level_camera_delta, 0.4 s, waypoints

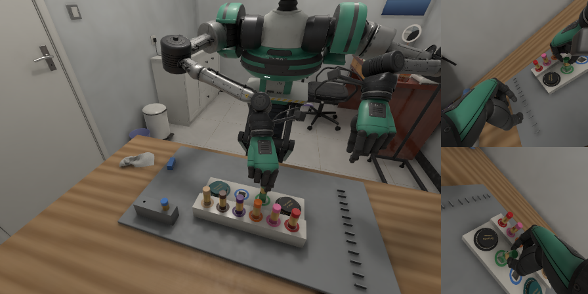R 124 414 393, 1 100 0, -1 0 -100, 6, tips 14 32 124, 16 61 125, 7 44 64, -10 41 57, -22 40 52. L 342 321 414, 0 100 1, 31 -1 95, 15, tips 15 -26 125, 16 -68 126, 6 -43 74, -10 -40 66, -21 -39 60. Base. Camera 1292, 0 59 81, 100 0 0

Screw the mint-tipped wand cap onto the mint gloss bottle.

R501500500500571500494t503517494i502484494m500501499r499501499l500501499 L500500500500500500501t500500500i500500500m500500500r500500499l500500500 B500499500
